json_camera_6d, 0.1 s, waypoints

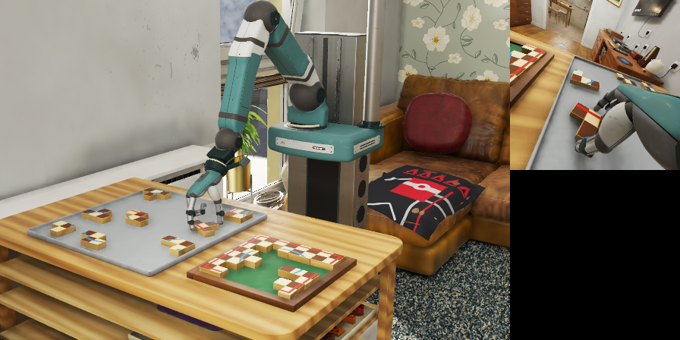R -129 139 1667, 15 99 3, -85 14 -51, 44, tips 15 6 125, 15 87 125, 6 43 74. Base. Camera 610, 0 -96 -27
{"arm": {"position": [-0.129, 0.139, 1.667], "rotation": [0.511, -0.053, -0.858, -0.847, 0.143, -0.513], "gripper": 0.044, "thumb": [0.015, 0.006, 0.125], "index": [0.015, 0.087, 0.125], "middle": [0.006, 0.043, 0.074]}, "base": [0.000, 0.000, 0.000]}

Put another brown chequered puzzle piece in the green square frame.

{"arm": {"position": [-0.130, 0.139, 1.668], "rotation": [0.514, -0.048, -0.856, -0.845, 0.147, -0.515], "gripper": 0.035, "thumb": [0.015, 0.012, 0.125], "index": [0.015, 0.080, 0.125], "middle": [0.006, 0.043, 0.074]}, "base": [0.000, 0.000, 0.000]}
